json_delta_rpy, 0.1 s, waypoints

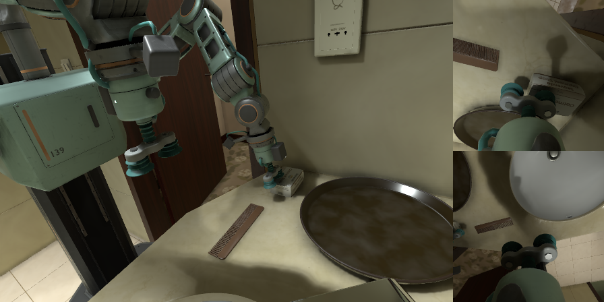R 626 -105 271, 0 0 -100, 0 -100 0, 40. L 619 212 45, 21 1 -98, -1 100 1, 40. Camera 875 -270 403, -57 70 -43, 81 57 -15

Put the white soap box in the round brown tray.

{"right": {"position": {"x": -0.5, "y": -0.3, "z": 0.4}}, "left": {"position": {"x": 4.8, "y": 3.0, "z": -11.9}, "rotation": {"roll": 0.0, "pitch": -0.1, "yaw": 0.4}}}
